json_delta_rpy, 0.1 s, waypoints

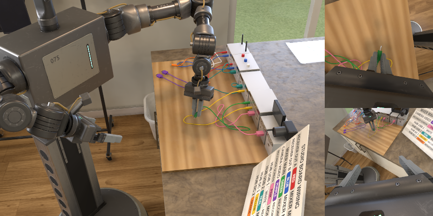R 433 -142 358, 4 75 -66, 100 -6 0, 110. L 435 328 113, 5 -24 -97, -97 -23 0, 11. Base. Camera 1078 -603 1028, -52 59 -62, 77 63 -6

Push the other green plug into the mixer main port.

{"right": {"position": {"x": 0.5, "y": -0.6, "z": -0.6}, "rotation": {"roll": 0.1, "pitch": 0.1, "yaw": -0.6}}, "left": {"position": {"x": -17.2, "y": 70.6, "z": -0.2}, "rotation": {"roll": 0.0, "pitch": 0.0, "yaw": 23.0}, "grip": 0.07}, "base": {"forward": 0.8, "left": 0.1, "turn_left": 0.0}}
